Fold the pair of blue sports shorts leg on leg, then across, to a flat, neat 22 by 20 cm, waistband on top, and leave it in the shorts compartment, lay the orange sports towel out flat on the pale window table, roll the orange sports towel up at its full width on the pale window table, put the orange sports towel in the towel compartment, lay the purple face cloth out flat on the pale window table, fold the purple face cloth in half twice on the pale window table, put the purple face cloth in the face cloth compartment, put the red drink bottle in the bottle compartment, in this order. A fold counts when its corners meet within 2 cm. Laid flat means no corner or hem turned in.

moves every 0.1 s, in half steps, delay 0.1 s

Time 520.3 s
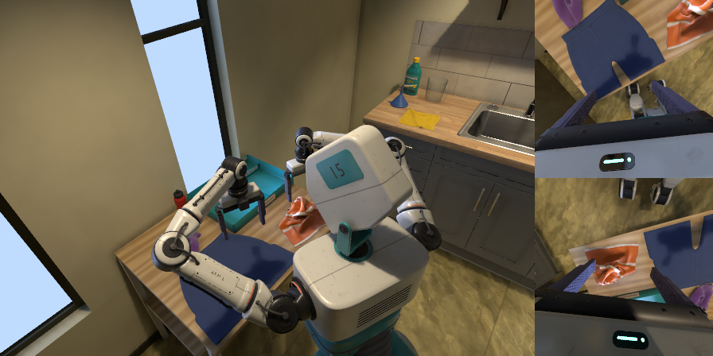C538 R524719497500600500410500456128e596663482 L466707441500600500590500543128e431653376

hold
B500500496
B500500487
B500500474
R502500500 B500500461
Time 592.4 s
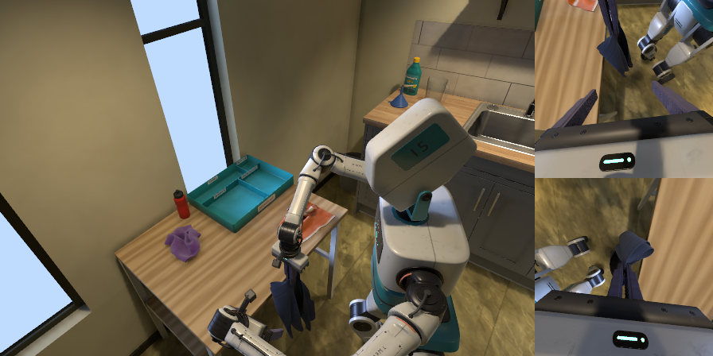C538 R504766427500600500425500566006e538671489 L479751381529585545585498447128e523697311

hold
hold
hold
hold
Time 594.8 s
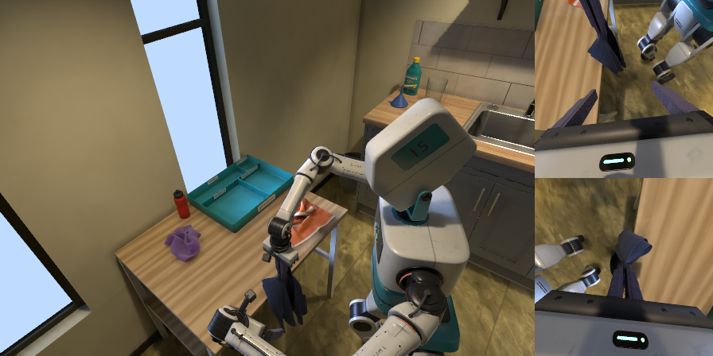C538 R496767435500600500425500566006e538674492 L479751381529585545585498447128e523697311

R471506526
R471506526
R469506526
R469508526
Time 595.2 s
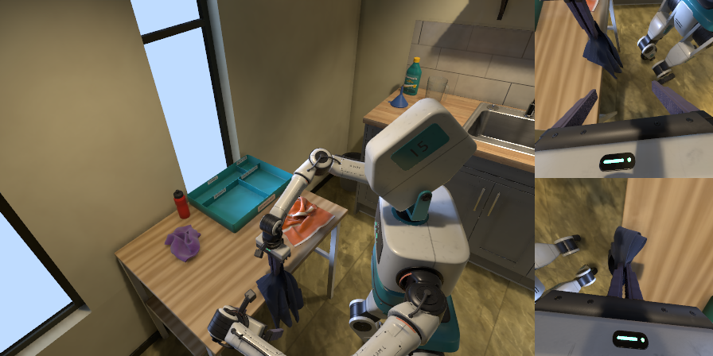C538 R489769441500600500425500566006e537677493 L479751381529585545585498447128e523697311

R469508526
R469508528501500502500
R471508528
R471506526
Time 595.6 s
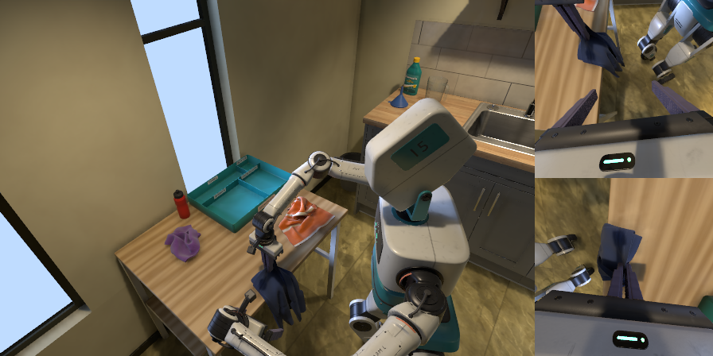C538 R482771447500600500425500566006e537680494 L479751381529585545585498447128e523697311

R469506526
R469504526503500503500
R469500528505500505500
R469500528506500508500e498498491
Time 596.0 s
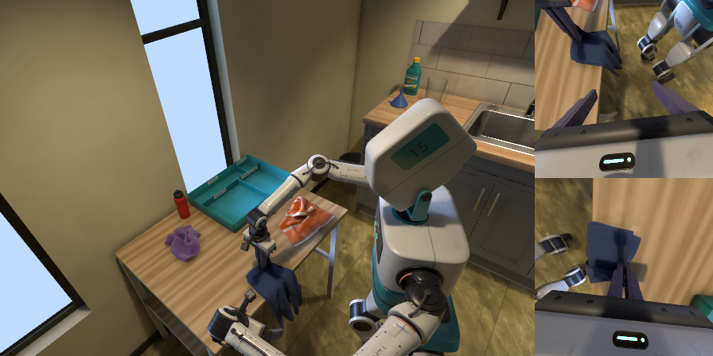C538 R476772452499600501425498566006e536683493 L479751381529585545585498447128e523697311

R467500527508500510500e498496491
R469498526508500510500e497498493
R469498528508500510500e499498496
R467500529510500510500e499500494
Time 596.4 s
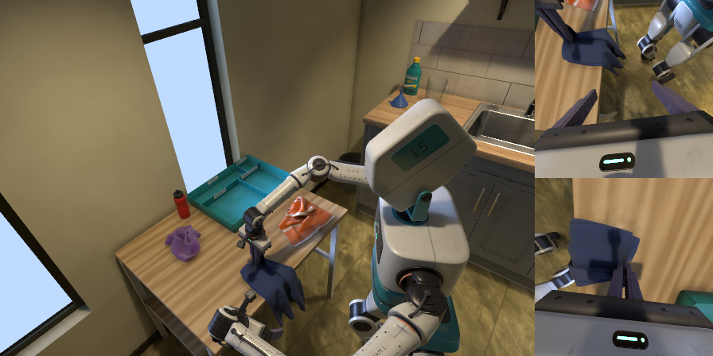C538 R469772458493600507426490566006e536683491 L479751381529585545585498447128e523697311

R469500528510500510500e497502493
R471500526508500510500e497502495
R471498526508500510500e497502495
R480500516e497502493
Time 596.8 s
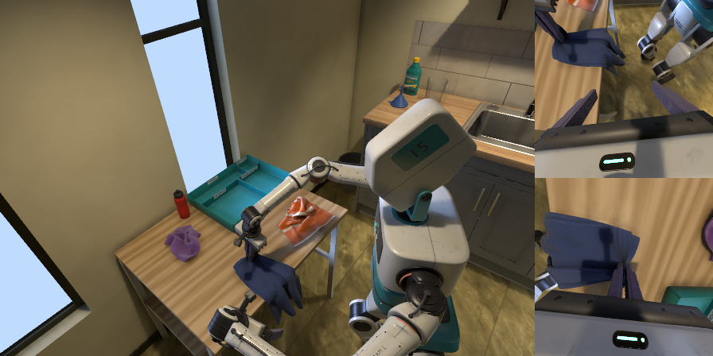C538 R463772464486598513427481565006e535684490 L479751381529585545585498447128e523697311

hold
hold
hold
hold
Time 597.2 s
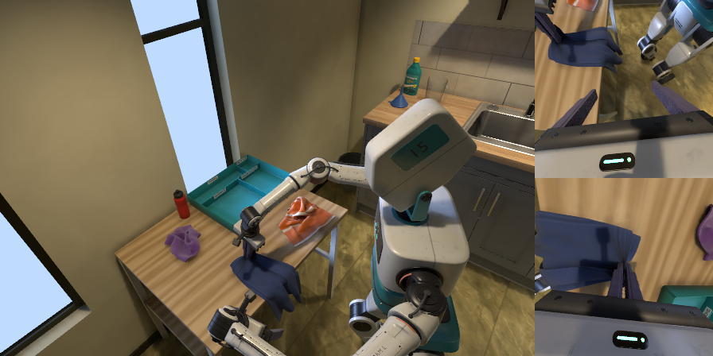C538 R461772465484598514427479565006e535684490 L479751381529585545585498447128e523697311

hold
hold
hold
hold
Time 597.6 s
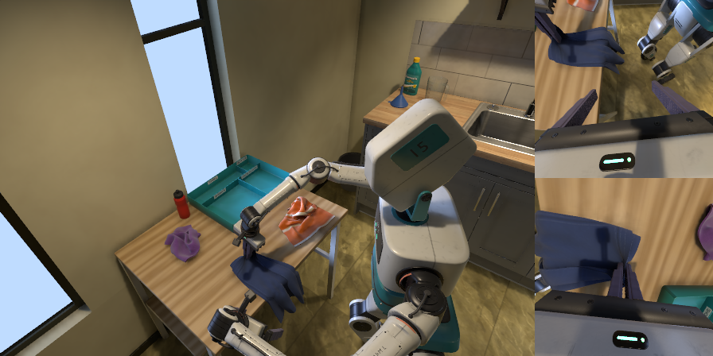C538 R461772465484598514427479565006e535684490 L479751381529585545585498447128e523697311

hold
hold
hold
hold
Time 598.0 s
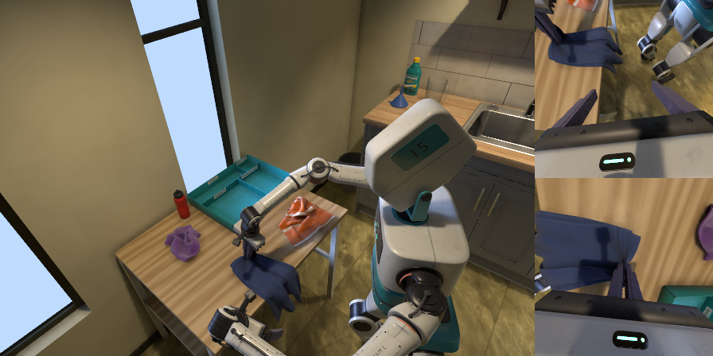C538 R461772465484598514427479565006e535684490 L479751381529585545585498447128e523697311

hold
hold
hold
hold
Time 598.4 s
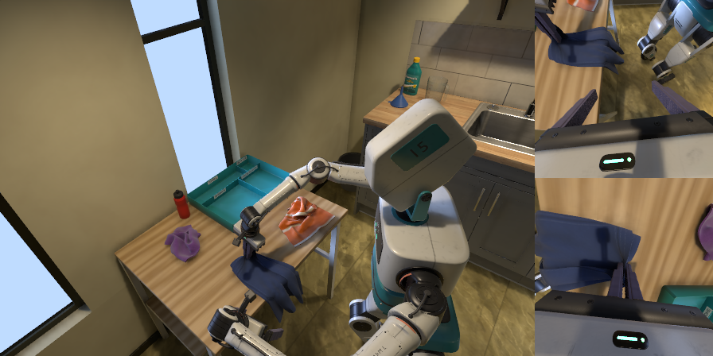C538 R461772465484598514427479565006e535684490 L479751381529585545585498447128e523697311

hold
hold
hold
hold
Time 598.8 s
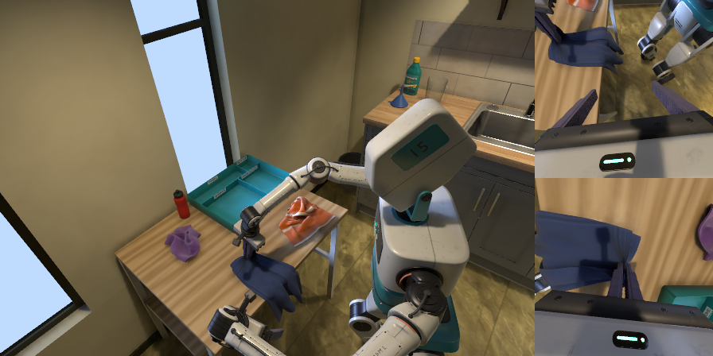C538 R461772465484598514427479565006e535684490 L479751381529585545585498447128e523697311

hold
hold
R490500510505500505500
R479502520510500510500
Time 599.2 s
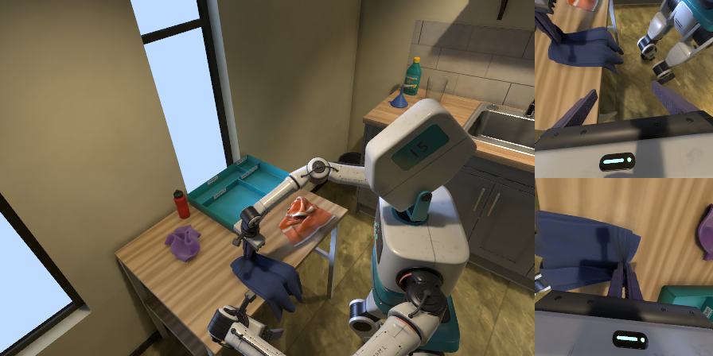C538 R461772466484598514427478565006e535684490 L479751381529585545585498447128e523697311

R474502525511500513500
R472502524511500515500
R474502523511498515500
R472502522511498513500
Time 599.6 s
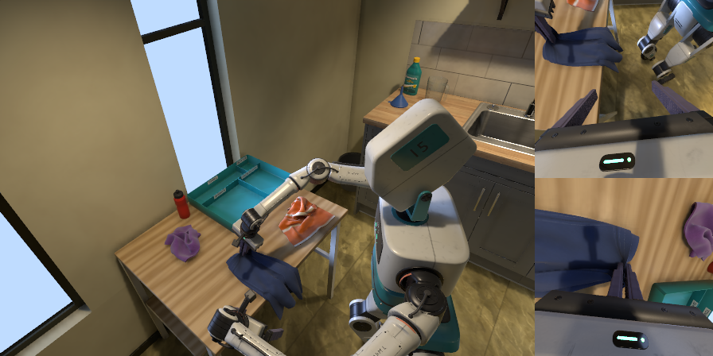C538 R455773471475594522430467563006e535684489 L479751381529585545585498447128e523697311

R472502524511500513500e498514500
R474502523511500513500e496518501
R474504523511500513500e500516502
R472502522511500513500e498520500
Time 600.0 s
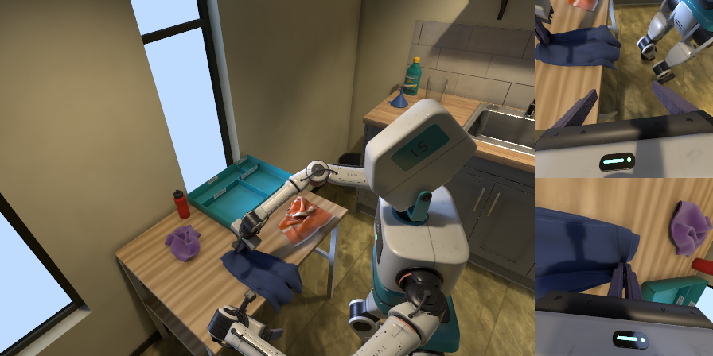C538 R450773476467589530433455559006e535686489 L479750381529585545585498447128e523697311

R474504523511500513500e500516500
R474502525511500513500
R472502524509500512500
R472504522509500512500e497522495
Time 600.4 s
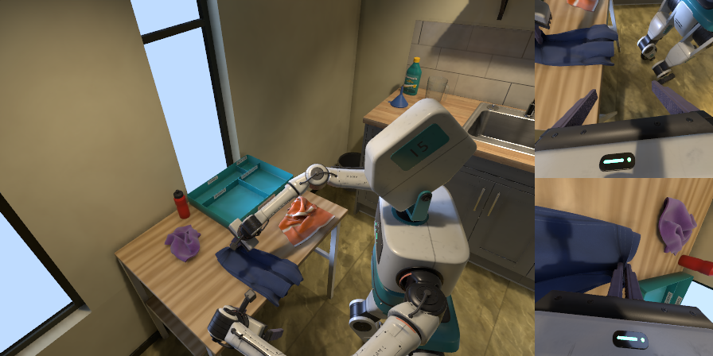C538 R444774480460584536437446555006e534690488 L479750381529585545585498447128e523697311

R472502524511500513500e499522496
R474502523509500512500
R484500515506500508500
R495500505
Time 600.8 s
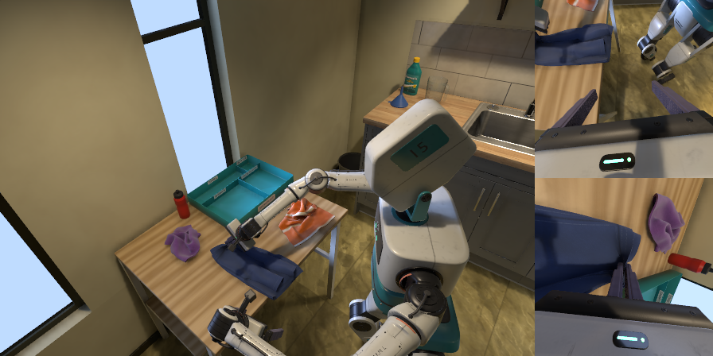C538 R438774486452577542443436551006e534694487 L479751381529585545585498447128e523697311

hold
hold
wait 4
R502500500 B501500500
R506500499 B503500500
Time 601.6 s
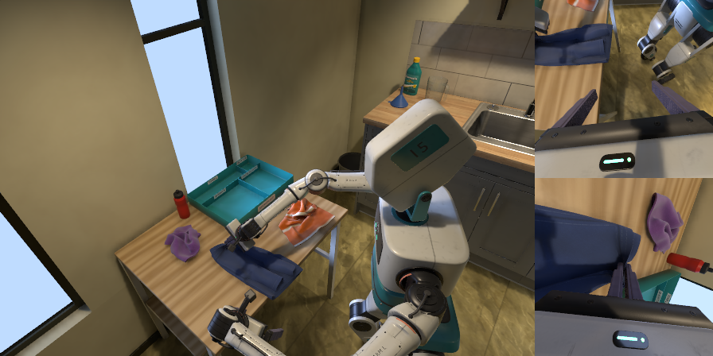C538 R438774486452576543443436551006e534695486 L479751381529585545585498447128e523697311

R508500500 B505500500
R511500498 B506500500
R515500497 B507500500
R517500496 B509500500
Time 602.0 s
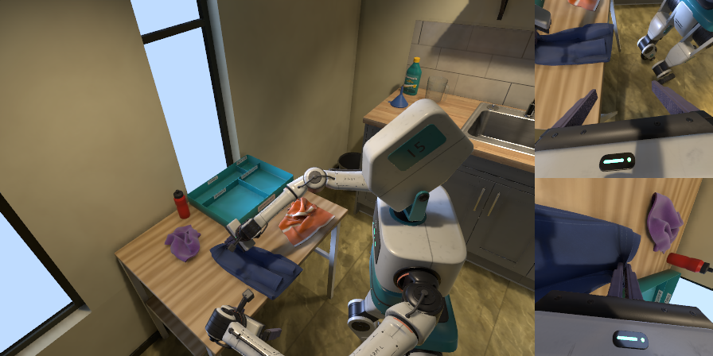C538 R438774486452576543443436551006e532693488 L477751381529585545585498447128e521697311

R519500496 B511500500
R522500495 B512500500
R524500495 B513500500
R528500494 B514500500
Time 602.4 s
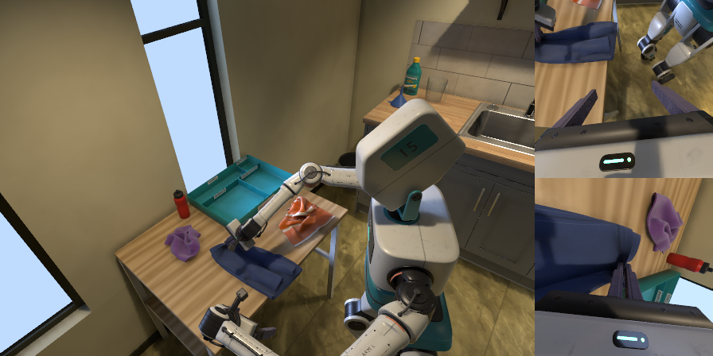C538 R438774486452576543443435551006e529690492 L472751382529585545585498447128e516697312

R528500494 B514500500
R530502495 B515500500
R530500493 B516500500
R530500495 B516500499
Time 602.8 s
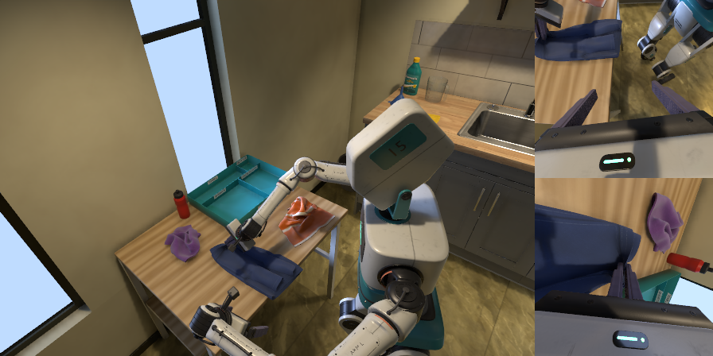C538 R438774486451576543443435551006e523686497 L466751383529585545585498447128e510697314

R530502495 B516500499
R530500493 B515500500
R530498493 B515500500
R530500495 B515500500
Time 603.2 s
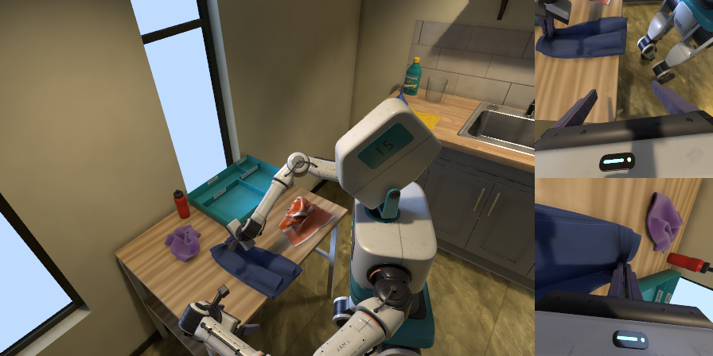C538 R438774486451576543443435551006e518683501 L459751385529585545585498447128e503697315

R528502494 B515500500
R526500494 B514500500
R524498495 B512500500
R521500497 B511500500
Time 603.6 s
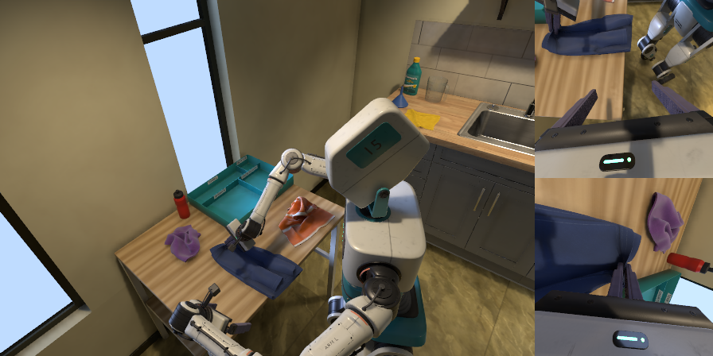C538 R438774486452576543443435551006e512681504 L453751386529585545585498447128e496697317

R519500496 B510500500
R515500497 B508500500
R513500497 B507500500
R511500496 B505500500
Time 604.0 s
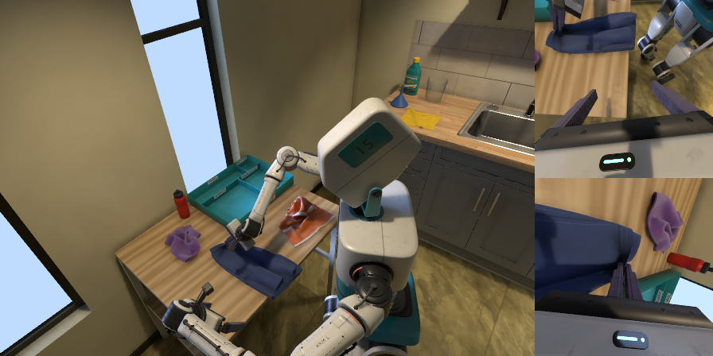C538 R438774486452576543443436551006e508680506 L448751388530585545585498447128e492697318

R506500499 B503500500
B502500500
hold
hold
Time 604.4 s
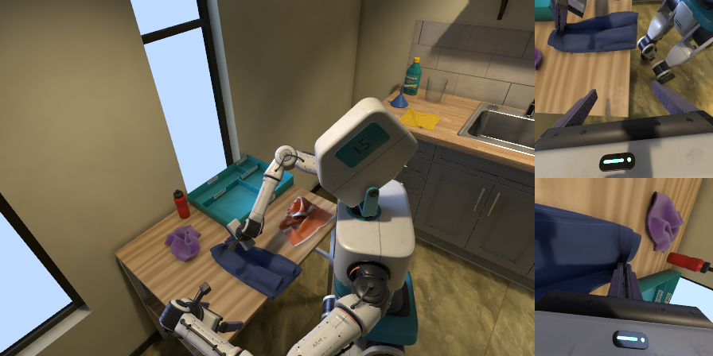C538 R438774487452576543443436551006e507680507 L447751388529585545585498447128e491697318

hold
R500502500492500492500e506508520
R500506500484500482500e510522537
R498508501481500477500
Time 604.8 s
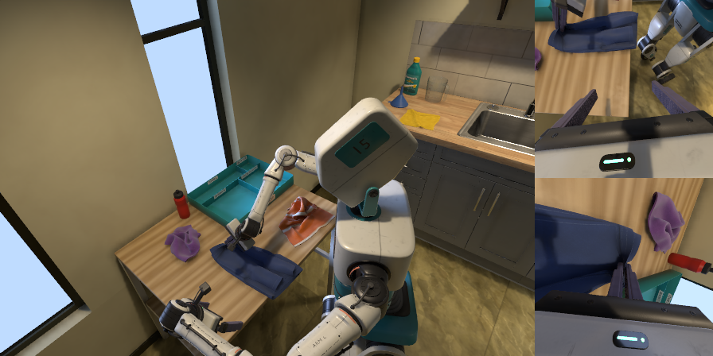C538 R438774486454579541441438552006e507680509 L447751388529585545585498447128e491697318

R498506501480500479500
R498504500480500479500
R498506500480500479500
R500506500480500479500
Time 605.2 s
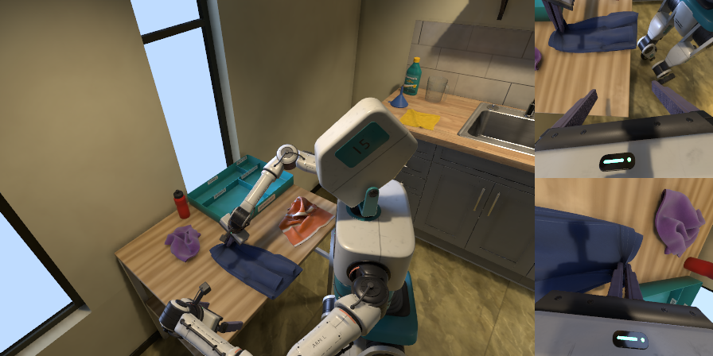C538 R437776487468591528433458560006e509684514 L447751388529585545585498447128e491697318

R500506500480500479500
R498506501480500479500
R498508501481500477500
R498506500481498477500
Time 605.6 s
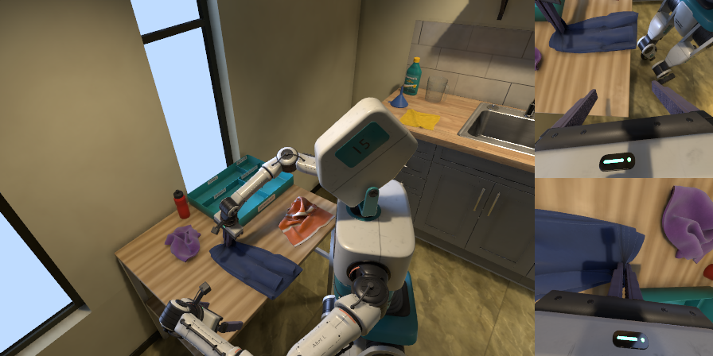C538 R437777487484598514427479565006e509689515 L447751388529585545585498447128e491697318

R498506500482498479500
R498506500482500479500
R500506500482500479500
R500504500488500489500
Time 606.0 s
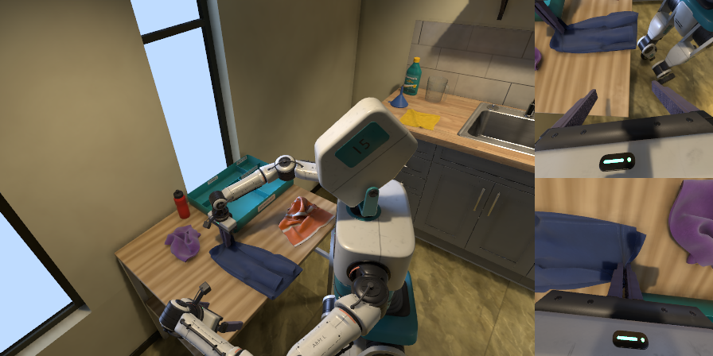C538 R437778487501600499425501566006e506696509 L447751388529585545585498447128e491697318

R500502500
hold
hold
R500502500500500498524
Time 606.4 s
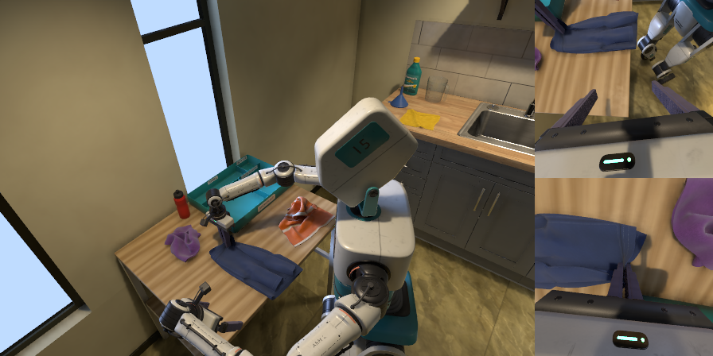C538 R437779487506600494425508566006e505698506 L447750388529585545585498447128e491697318

hold
R500500500
hold
R500500500
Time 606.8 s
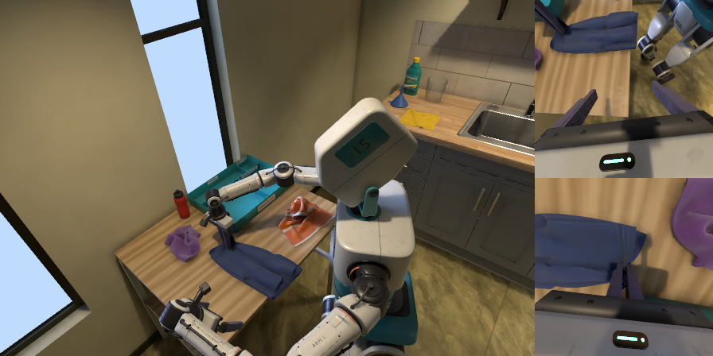C538 R437779487507600494425509566017e505698505 L447751388529585545585498447128e491697318

hold
hold
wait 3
R491470512
R483442521500496500500
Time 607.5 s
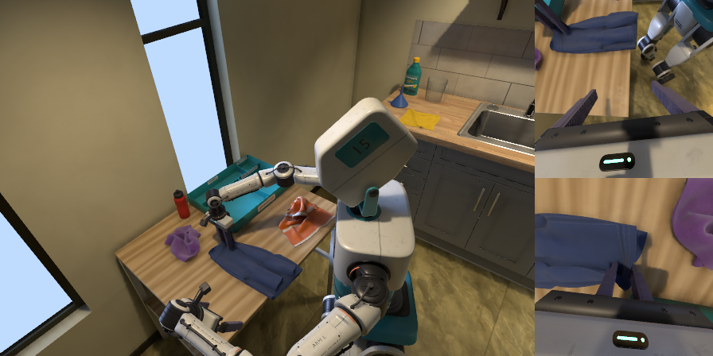C538 R437779487507600494426509566030e505698505 L447751388529585545585498447128e491697318

R490440516501486502500
R504452507503474505500
R514458509503470505500
R520462511503468505500
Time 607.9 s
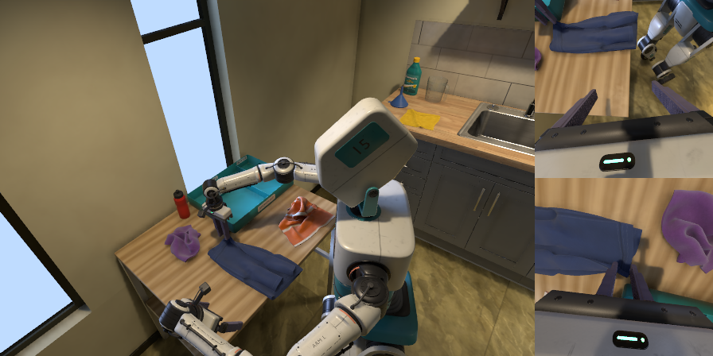C538 R435767490505600496419507558030e505692507 L447751388529585545585498447128e491697318

R522466511501468504500
R524470512501470504500
R524472512503470503500
R522476509503470503500
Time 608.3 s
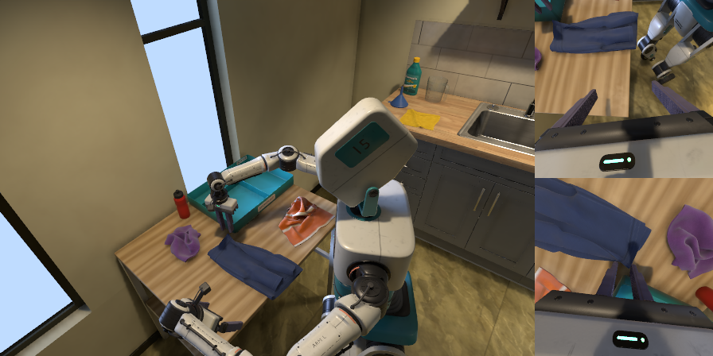C538 R440760493501600499407502537030e510686517 L447751388529584545585498447128e491697318

R521478509499470504500
R519480508499468504500
R517480508499468504500
R516482504499470504500
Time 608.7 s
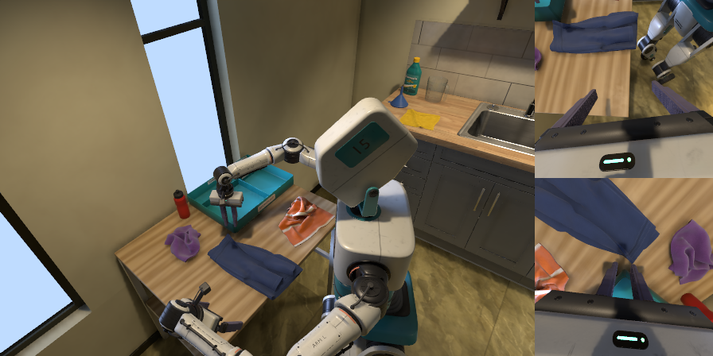C538 R444754495498600500401498513030e515682524 L447751388529585545585498447128e491697318

R516482504497470503500
R518482504497470503500
R518482502499470504500e520488521
R516484500499470504500e520488519
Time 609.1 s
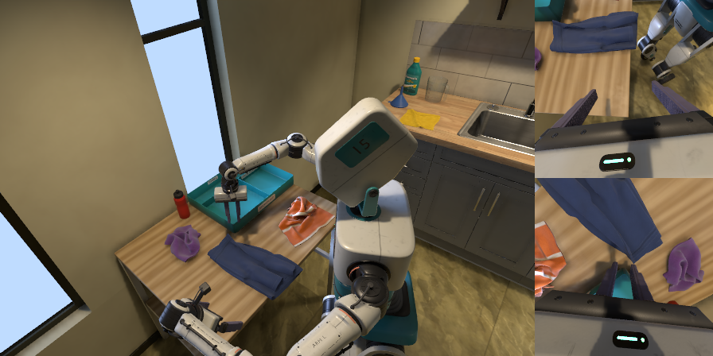C538 R448750496495600497401495490030e519681530 L447751388529584545585498447128e491697318

R516484500497470503500
R516486500497468505500
R517486498499470506500
R517488498499470504500
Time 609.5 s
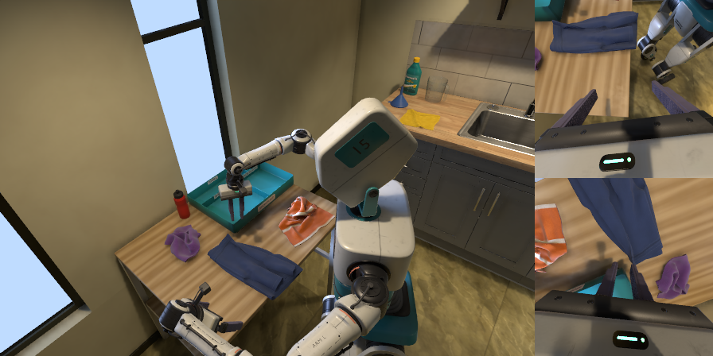C538 R452747496491599495406490466030e524679535 L447751388529584545585498447128e491697318

R517490496499470504500
R517492496497470503500
R517492496497468503500
R515494495499468504500
